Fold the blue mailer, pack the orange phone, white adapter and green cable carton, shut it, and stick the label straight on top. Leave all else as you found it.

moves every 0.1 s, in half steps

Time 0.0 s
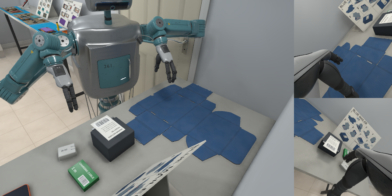C536 R427605389500600500553500415096t515488623i521606624m504606625e361606404 L521601436500600500447500585096t515512623i521394624m504394625e567563499

hold
R500496500 L500496500
R500486502e489476504 L500486502e498504498
R500472502e480456511 L500472502e494500497
R498458502498500500500e479442514 L498458502498500500500e492488501
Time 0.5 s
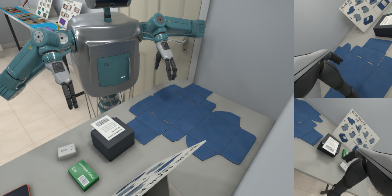C536 R427601389500600500553500415096t515488623i521606624m504606625e359601405 L521596437500600500447500585096t515512623i521394624m504394625e567563499

R498450502e486438512 L498450502e489480502
R500442500e493436507 L500442502e489474502
R500444500e495440505 L500444500e489470502
R500454500e492450509 L500456500e491470504
R500460500e492454511 L500462500e491472504
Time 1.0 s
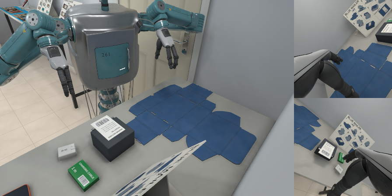C536 R427587389500600499553500416096t515488623i521606624m504606625e357586407 L520583437500600500447500585096t515512623i521394624m504394625e564556500

R500458500e494454509 L500458500e491470504
R500458500e497454508 L500456500e491470504
R500462500e496456509 L500462500e491472504
R500458500e496454509 L500460498e491470504
R500456500e497452508 L500456498e489468504
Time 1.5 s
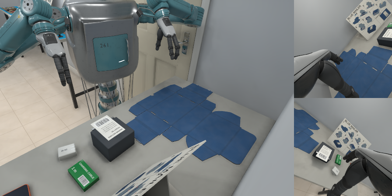C536 R427576389500600499553500415096t515488623i521606624m504606625e356574409 L520571437500600499447501585096t515512623i521394624m504394625e562548501

R502456500e497454508 L500456500e491470502
R502460498e497454508 L502460500e491474502
R500460498e497454508 L502460498e490476500
R500464498e497458508 L500466498e490480500
R500474498e492462511 L500476498502500500500e490486500
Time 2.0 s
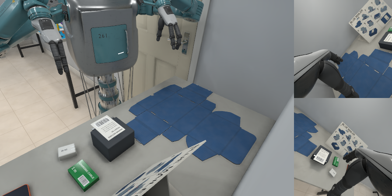C536 R427566389500600499553499415096t515488623i521606624m504606625e355562411 L521561437500600500447500585096t515512623i521394624m504394625e559542502

R500488500502500500500e494478509 L500488500e492502499
R500498500e497492504 Le494508497
hold
L500500498
hold
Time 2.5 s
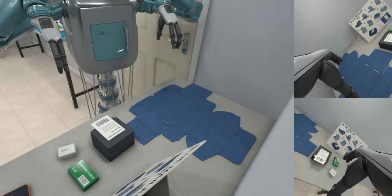C536 R427565389500600500553501415096t515488623i521606624m504606625e354559412 L521561436500600500447499585096t515512623i521394624m504394625e558542501

hold
B500499501
B502496508
L500498500 B504491520
B507486532
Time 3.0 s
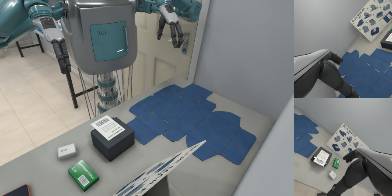C536 R431565386500600500557500418096t515488623i521606624m504606625e356559408 L522561438500600500443500582096t515512623i521394624m504394625e557542503

B510481543
B513476553
B515472561
B517469568
B518468572
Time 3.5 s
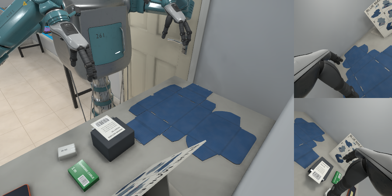C536 R450565375500600500572500430096t515488623i521606624m504606625e374559380 L530561443500600500428500570096t515512623i521394624m504394625e551542515

B518467575
B518467575
B518467574
B518469571
B516471565
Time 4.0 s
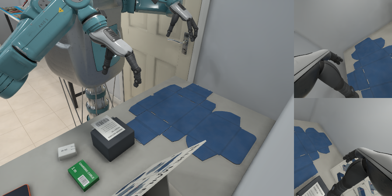C536 R484565366499600500590501456096t515488623i521606624m504606625e407559350 L539561455500600500410500545096t515512623i521394624m504394625e538542529

B514474557
B511478548
B509483538
B506488527
B503494515
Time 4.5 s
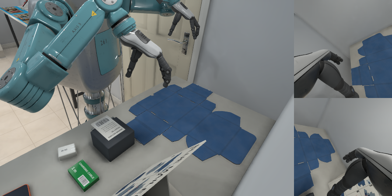C536 R500565365499600500595501469096t515488623i521606624m504606625e430559337 L542561461500600500405500531096t515512623i521394624m504394625e529542536

hold
hold
hold
hold
R525528507499500496500t500502501i500498501m500498500e500500500 L521528488498506498500t500498501i500502501m500502500e497498516
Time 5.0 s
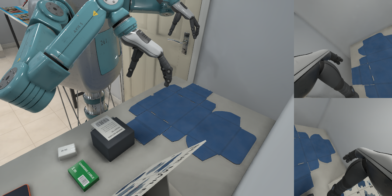C536 R501565365500600500595500470096t515488623i521606624m504606625e431559336 L542561462500600500405500530096t515512623i521394624m504394625e529542536

R550556515497502493500t500507501i500493501m500492500e509514506 L540558479497512493500t500493501i500507501m500508500e494512521
R563570520498502491500t500511501i500489501m500488500 L553572477496514491500t500489501i500511501m500512500
R563570522498500491500t500512500i500487500m500488500 L551574475493514493500t500488500i500513500m500512500
R559572523498500491500t500512500i500489500m500488500 L552574473493514493500t500488500i500511500m500512500
R555574524496502489500t500512500i500489500m500488500 L552572473494516491500t500488500i500511500m500512500
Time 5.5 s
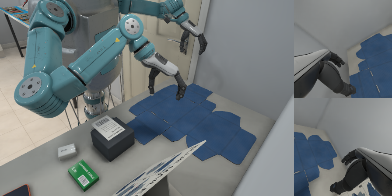C536 R517584371507600498595493469070t515504624i521588625m504589625e436567340 L555579455506600496410507542069t515496624i521412625m504411625e527549539

R545578531496502489500t500510500i500495500m500496500 L551572475496516491500t500490500i500505500m500504500
R530580538498502489500t500502500i500499500m500499500e504558533 L551574475496514491500t500498500i500501500m500501500
R506580544498500489500t500503500i500498500m500498500 L549574475494514491500t500497500i500502500m500502500
R483576550498500491500t501514499i500490499m500493499 L550574473494516491500t500486499i500510499m500507499
R462570552496502491500t500501500i500498500m500498500 L550572473494516491500t500499500i500502500m500502500
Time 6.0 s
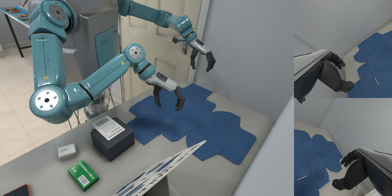C536 R520604381515599495593484468048t516517624i521579625m504582625e435580348 L569598448512599490417516554048t515483624i521421625m504418625e525559538

R450564552496502491500m500499500 L551572475494514491500
R442558550498502491500m500501500 L551574475494514491500m500498500
R440556552498500491500 L551574475496516491500
R440556552498500491500 L550574473496516491500
R440556552498502491500t500499500 L552572473494514491500t500501500
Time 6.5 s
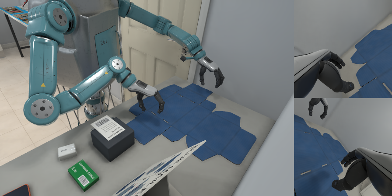C536 R507617393522597492592476468056t515511624i521583626m504582625e423590353 L581614442517597485425523562056t515489624i521417625m504417625e523567530

R440556550498502491500e450528527 L549574475494514491500
R443552546498502491500e455522526 L547568476494514491500
R464532530 L532544483
R488512512
hold
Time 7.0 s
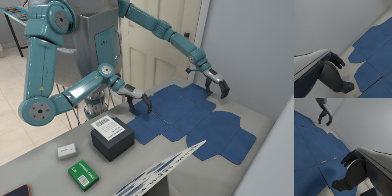C536 R496627403528596490590471467057t515511624i521583626m504582625e414595359 L590628437520596479432529568057t515489624i521417625m504417625e523570519

hold
R500500498
hold
hold
R500502498
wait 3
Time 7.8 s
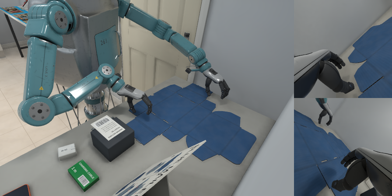C536 R496628402527596490590471467057t515511624i521583626m504582625e413595358 L590628437521596479432529568057t515489624i521417625m504417625e522570519

R502514498 L502514500
R505526497500498500500 L504528501
R503530496 L502532500
R500526498 L500524500
R500520500 L500518500
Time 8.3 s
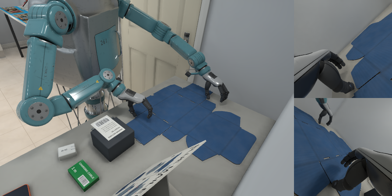C536 R497633402528596490590471468057t515511624i521583626m504582625e412595359 L591633437520596479432529568057t515489624i521417625m504417625e521572516

R502514500 L500514500
R506512501 L494512497
R512510502 L489510496
R512510500498498500500 L487510502500498500500
R509510498498496498500t503501501 L490510510500494500500
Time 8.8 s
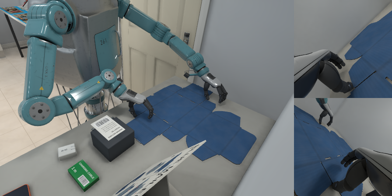C536 R498634402527596491590472468059t512509624i521583626m504582625e413595359 L589634437521596479432529567054t513486624i521417625m504417625e521573517

R505512493500492498500t504502501 L488510522500490500500t503504501
R506512491500488498500t505503501 L484508534500488500500t503507501
R506512487498484498500t504504501 L480508545500484500500t502508501
R508512487498480498500 L476510553500480502500t501510500e479530559
R511512486498478498500t501506500 L471510560500476502500t501510500e475530560
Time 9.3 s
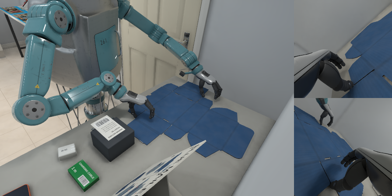C536 R498634401527596495594472479060t518508625i521583626m504582625e413590354 L585634446523596482425529559052t515484625i521417625m504417625e517579528

R511512486498478498500t499506500 L464510563502474500500t501511500e468530561
R513512486497476495500 L460510564502474500500t502512500
R512510488497474495500t497504500 L460510564500474500500t502512500
R514510488498476498500 L461510558500476500500
R514510490500478498500t497502500 L460510552500478500500t502511500
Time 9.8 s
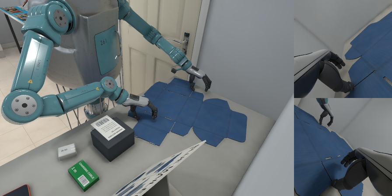C536 R501634399528596500596472500055t517512624i521583626m504582625e413582347 L576634461527596487414529541056t515488624i521417625m504417625e509585543

R513510494498482498500t497502500 L465510544500480500500
R511510496498486498500t497501500 L471512537500484500500
R511510496500490498500 L479512527502488500500
R507510495500492498500t498500500 L487512518502492500500t501509499
R500508490 L497510514
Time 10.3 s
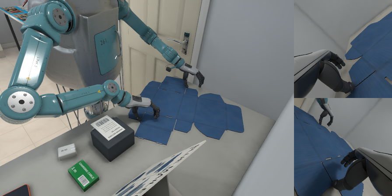C536 R503634399528596504595472512055t515512624i521583626m504582625e414578344 L570633470528596491409530530057t517489624i521417625m504417625e504588548

R492504486 L506506513
R492504488t497498500 L508506512t498509500
Lt496507500
Rt497495501 Lt495504500
Lt495503500
Rt498494500 Lt495502500
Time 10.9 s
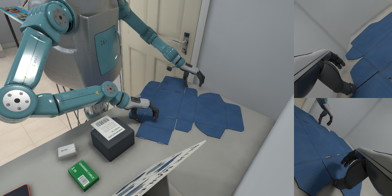C536 R502634397529596504595471512053t515515625i521583626m504582625e413577343 L571633471528596491409529529062t518494624i521417625m504417625e504587549

R504486499499502504500t498489500i500504500m500505501 L487494502500504500500t495501500
R508454501499506508500t498481499i500510500m500510501 L465470500500512500500t494500500
R526444513498508512500t500481499i500515500m500515500e547494497 L438460493498522498500t497498500e495480540
R550466525499510514500t502485498i500517499m500517499 L415476488498528498500t501496500e488482545
R571490535499510516500t502490499i500513499m500514500 L401494486498534498500t503495500
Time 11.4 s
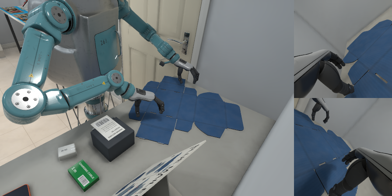C536 R505626398523597502597477508086t513495624i521596626m504595626e422577343 L561628470527595487413530539061t512494624i521417625m504417625e502584557

R577504536499510516500m500508500 L399500486500536500500
R576506538499508514500 L397500485500536500500
R576508538499508514500 L395500485498534500500
R576510538499510514500 L397500487498534500500
R577512536499510514500i500502499 L397498485498536500500e483492525
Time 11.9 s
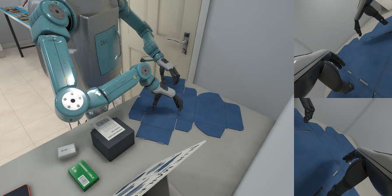C536 R526628409507600501600493499096t515488623i521604625m504606626e446586357 L531627466523595478431532565057t515489624i521417625m504417625e496584565

R563526532500508512500 L397498485498536500500e486492520
R543546522499504506500 L397500485498536498500e487496516
R521556510 L397500485498536500500
R508548503 L397498483498536500500
R502532500 L421500488498528500500
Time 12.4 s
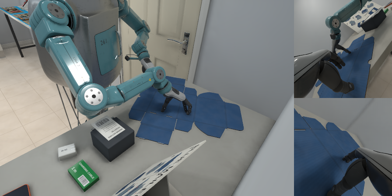C536 R537636414502600500600498495096t515487623i521601626m504606625e455589367 L507627462517594471454534582057t515489624i521417625m504417625e492583569

L462502495
Rt501502501m501502501
R494528499m501503501
Rt502504502m501504501
Rm501505501
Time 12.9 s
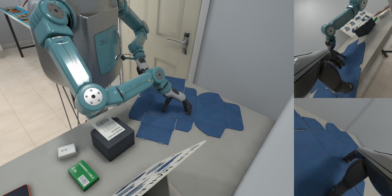C536 R537636414504600500600496495096t514485622i521601626m503604625e455589367 L499627461514594469461535586057t515489624i521417625m504417625e491584569

Rt502505502m502505501
hold
Rm502506501 L506502499
Rt503505502m502506500
Rm502507500
Rt503505502
hold
Rt503506502m502506500 L502508498
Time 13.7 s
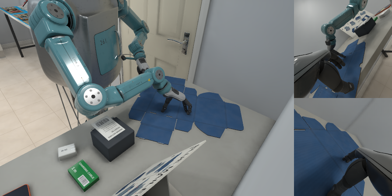C536 R537636414504600499600496495096t514487623i521601626m504606625e455589367 L499627461514594469461535586057t515489624i521417625m504417625e491584569

R492526499501498506500 L496544499491498496500
R488526498501496504500m502506500 L490576498481496492500
R490526500501496504500 L500564498485498493500
Rm501502500 L515526495
Ri500505498m500499500 L520494493498496500500
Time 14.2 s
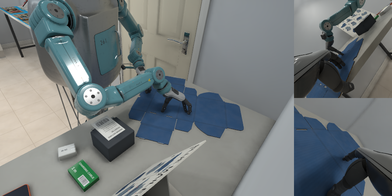C536 R536636414503600500600497497096t515489623i521602625m505612625e455589367 L499638460519590460462544581057t515489624i521417625m504417625e482589570

Rm500498500 L513480496500490500500
Ri500506498m500497500 L510468500502488500500e509496498
R492524499i501507498m500496501 L517458497502488500500e517494495
Ri501506498m500494501 L528452493502488500500e524494492
Ri500502499 L539448489500488500500
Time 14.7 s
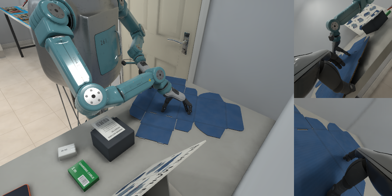C536 R536636414502600500600498497096t516489623i521608624m504612624e455589367 L504629459522590463452543577062t517494624i521417625m504417625e485589569

Rt502503501i500499500m501492502 L550448485500488500500t498495500
Rm501491502 L558454482502488500500t498492500
Rm501491502 L562466481502488500500t498491500
Rm501490502 L564478481502488500500t497490500
Rt501502501m501489503 L564492483500488500500t497490500
